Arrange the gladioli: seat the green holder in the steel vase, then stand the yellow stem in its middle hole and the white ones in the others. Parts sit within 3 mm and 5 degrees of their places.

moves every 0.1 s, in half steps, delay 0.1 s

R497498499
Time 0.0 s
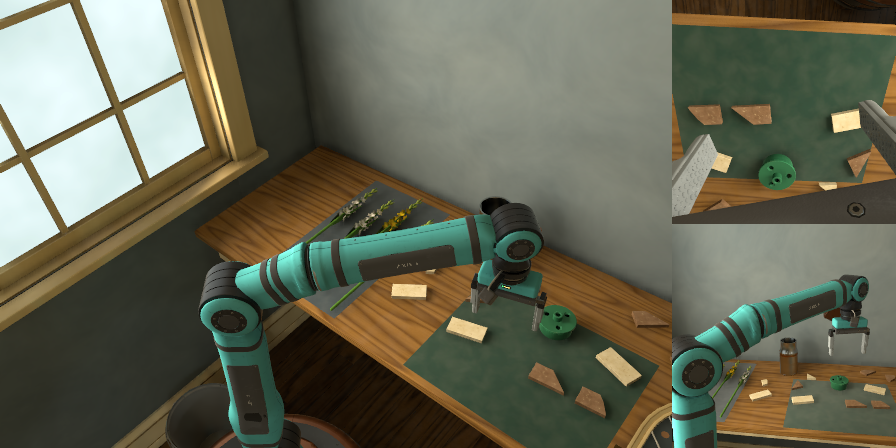C541 R555744450500600500412500547110

E497509
E488532
E476566
E463601
E452629
E447644
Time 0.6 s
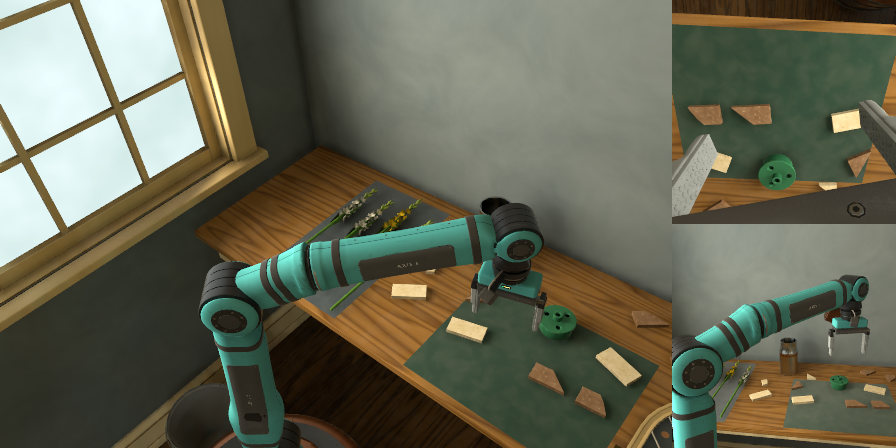C541 R555744450500600500412500547110

E447645
E452630
E463601
E476563
hold
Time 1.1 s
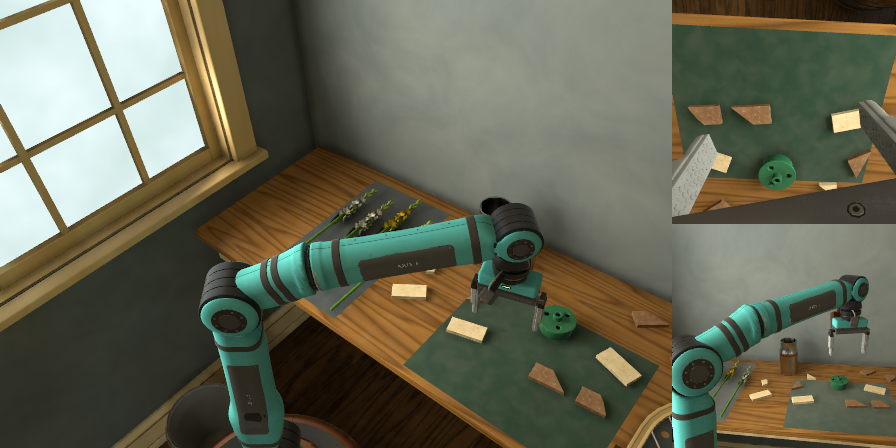C541 R555744450500600500412500547110

hold
hold
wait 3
E501500
E503500
E506500
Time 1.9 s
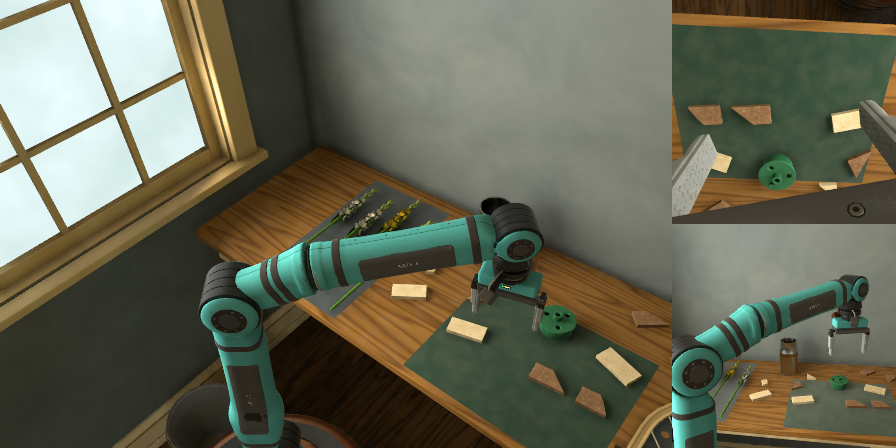C541 R555744450500600500412500547110

hold
hold
hold
hold
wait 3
R508508511500500500496
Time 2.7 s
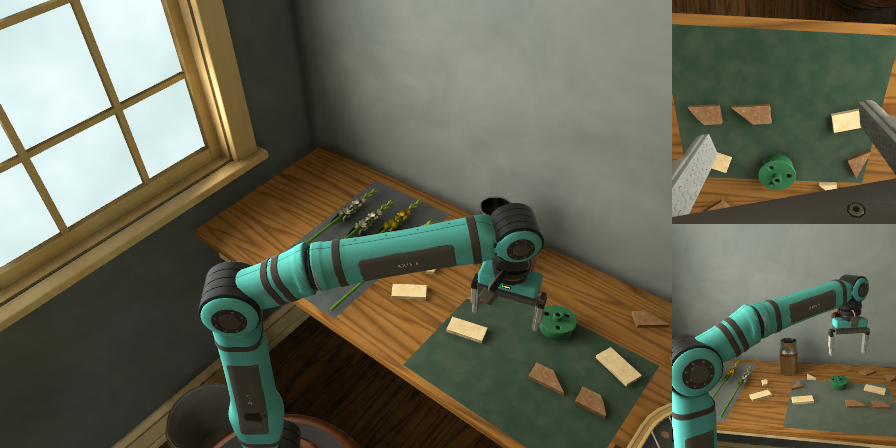C541 R555744450500600500412500547110

R524522528500502500488
R547544550
R565560567500504500493
R577572579500504500500
R581576583502506499492
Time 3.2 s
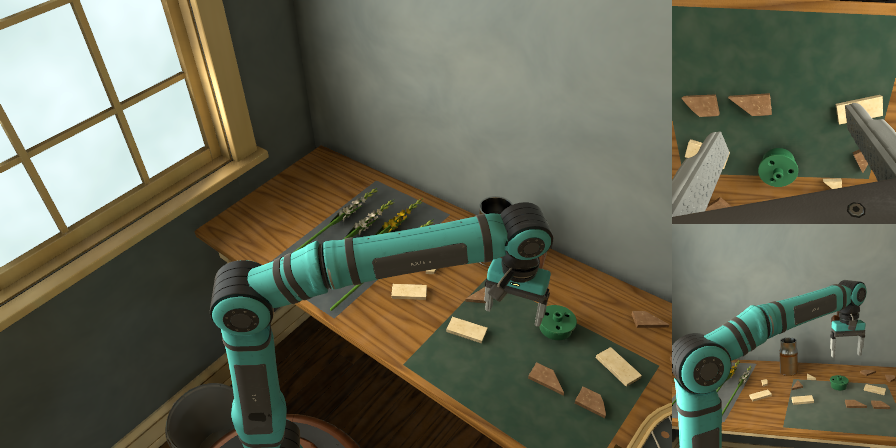C541 R563751457499600500412500548091

R581578585502506499500
R582576585502506499492
R584576586
R583576586502504499492
R583578586501504497500
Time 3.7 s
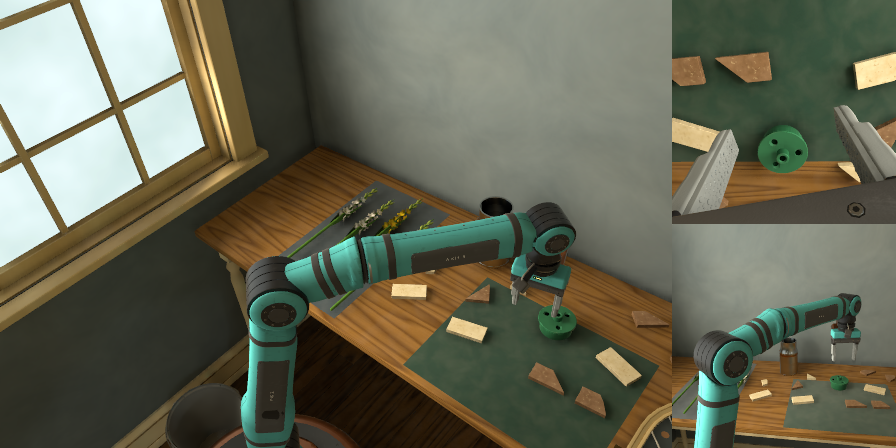C541 R580767474499600500414500551067

R582578586501506497492
R581580584
R579582583500504500494
R567592569500504500500
R551598555500504500497
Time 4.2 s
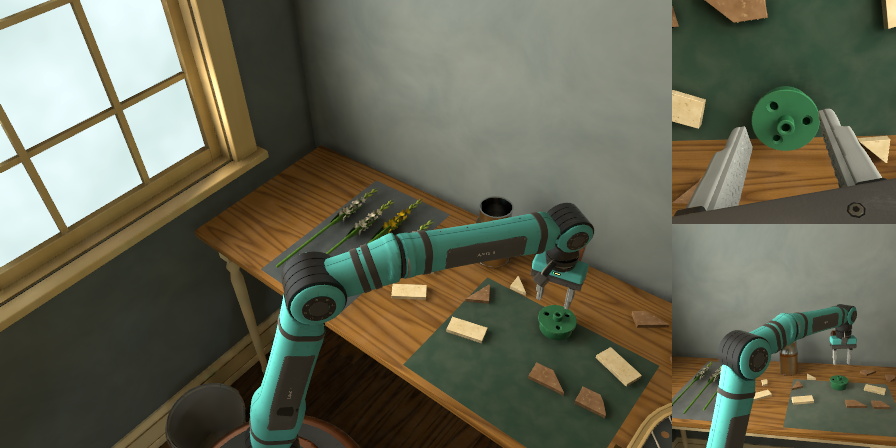C541 R596783491500600500416500554053

R532588534
R515572519
R504544507502500499500
hold
hold
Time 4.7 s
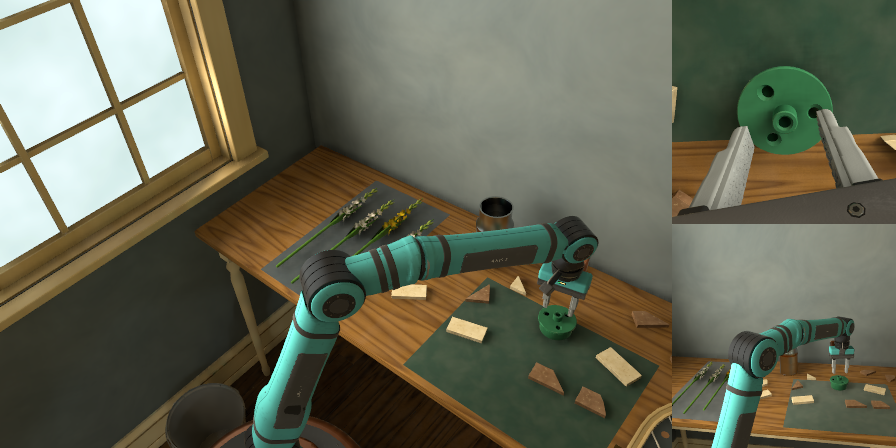C541 R602798497500600500416500555050

hold
R497498499
hold
hold
R497496499
R494494499
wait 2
R497496499
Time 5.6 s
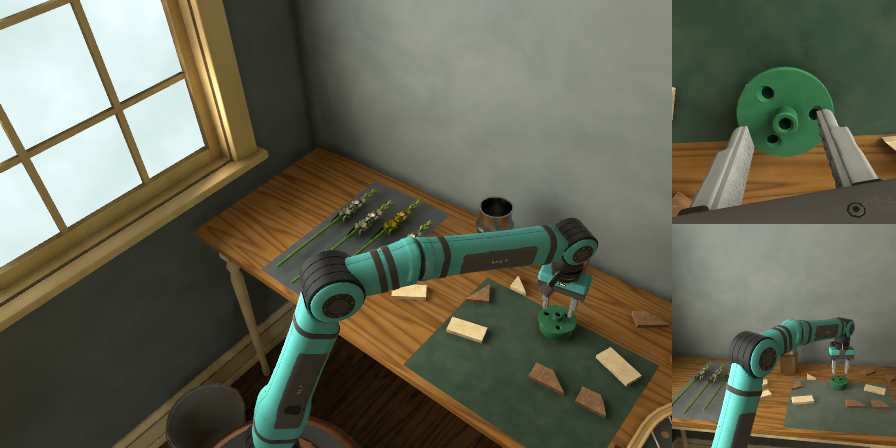C541 R602799497500600500416500555050

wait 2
R499508503
R501522504500500500495
R503536508
R504540507500500500489
R503536505
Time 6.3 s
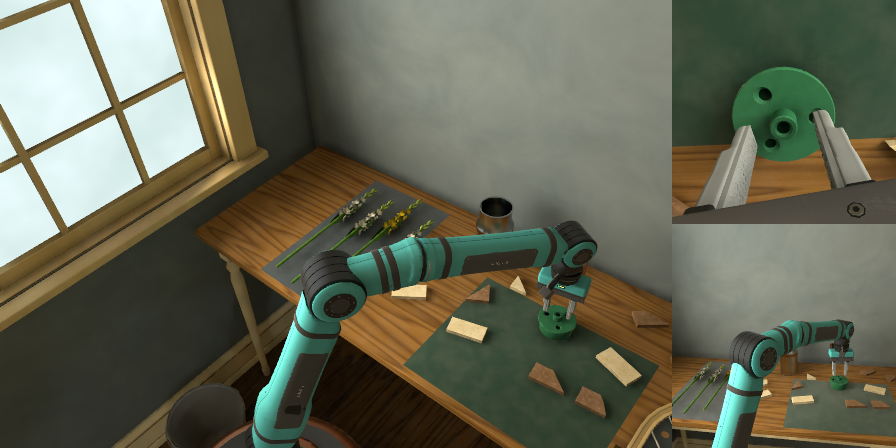C541 R602803498500600500416500555036

R502528503
R498518501
hold
hold
R497498499500500500466
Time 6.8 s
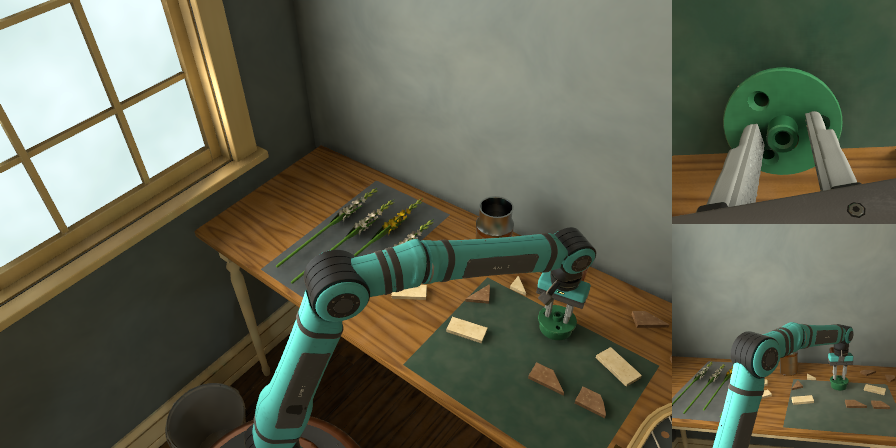C541 R603808498500600500416500555034

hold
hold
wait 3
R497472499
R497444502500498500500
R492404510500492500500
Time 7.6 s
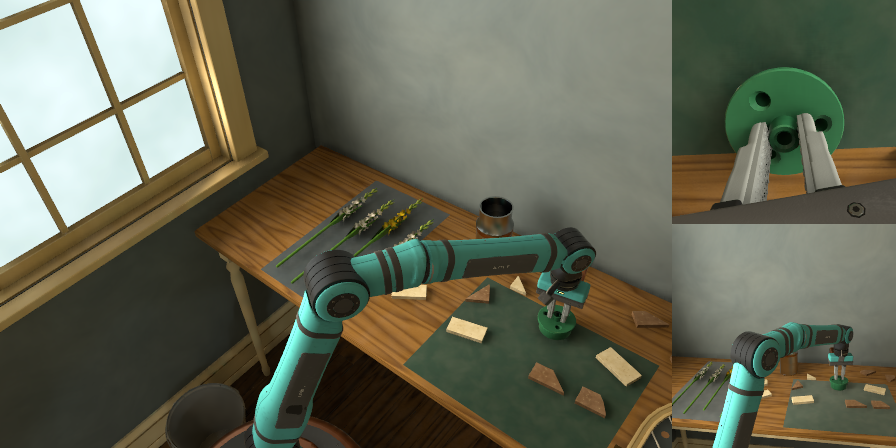C541 R603807498500600500416500555022

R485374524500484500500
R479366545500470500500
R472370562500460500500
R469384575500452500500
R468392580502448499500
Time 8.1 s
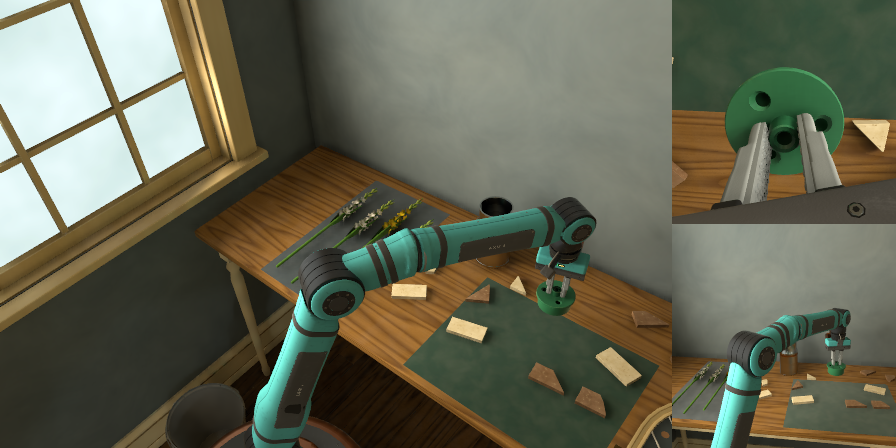C541 R600786504500600500410500544022

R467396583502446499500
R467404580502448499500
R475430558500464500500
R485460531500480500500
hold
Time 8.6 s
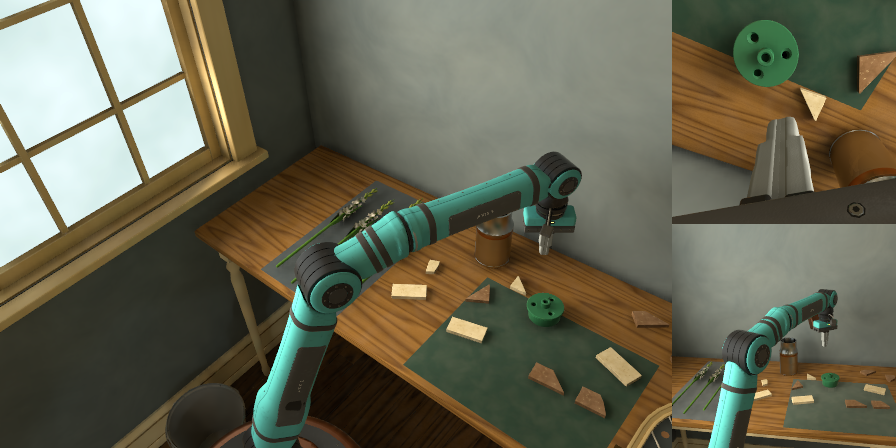C541 R595767519500600500401500511000

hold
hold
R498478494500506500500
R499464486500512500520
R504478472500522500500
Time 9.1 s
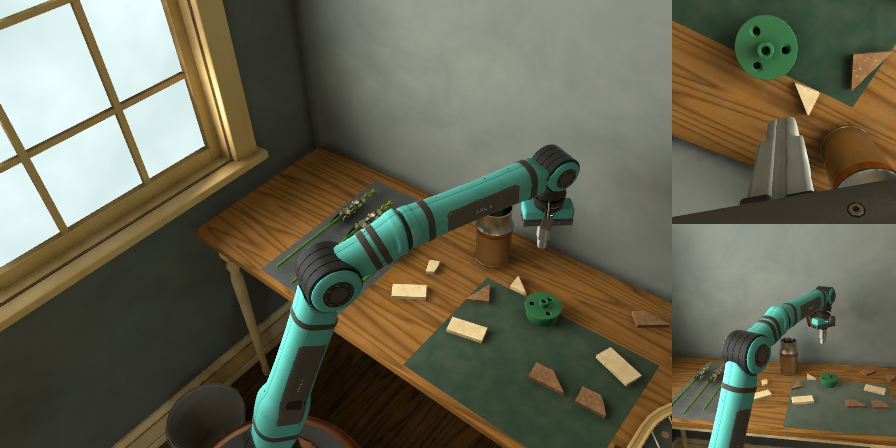C541 R594764520500600500400500509001

R508512457500528500524
R508560453500526500500
R506596454500518500513
R506618460500512498500
R504628466500508498500
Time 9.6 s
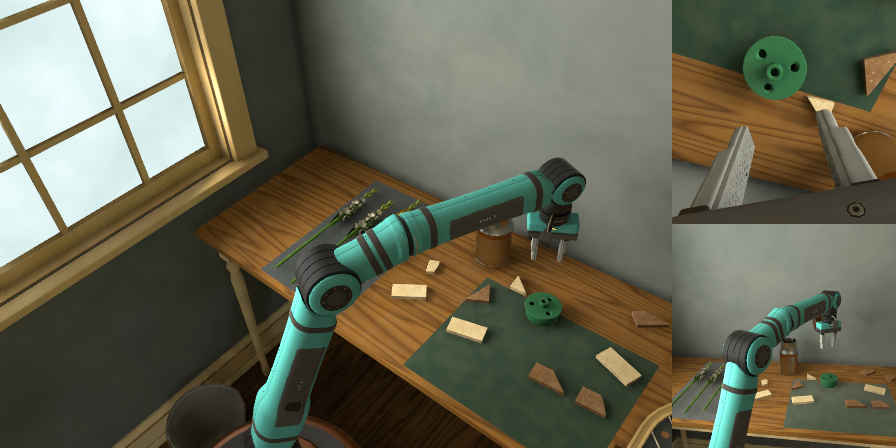C541 R596772513500600500403500524049

R504626474500506498500
R501618479500504500500
R499598488
R498574492500502500500
R497544497
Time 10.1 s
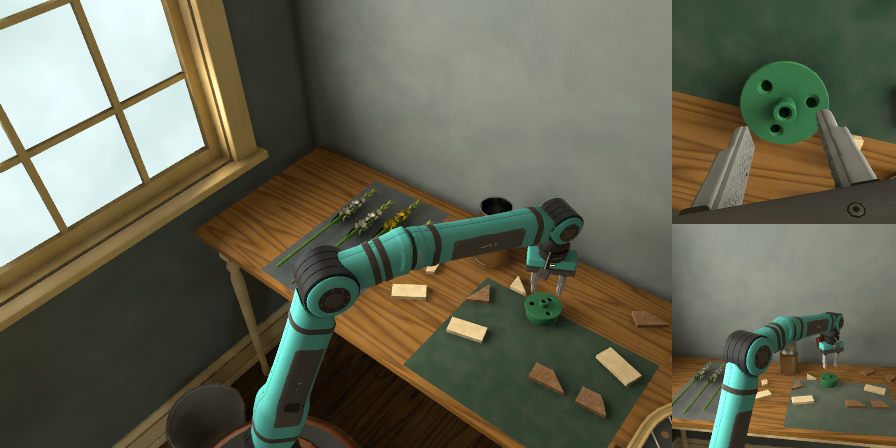C541 R597794509500600500404500527049

hold
hold
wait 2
R499508502
R500520506500500500496
R501534510
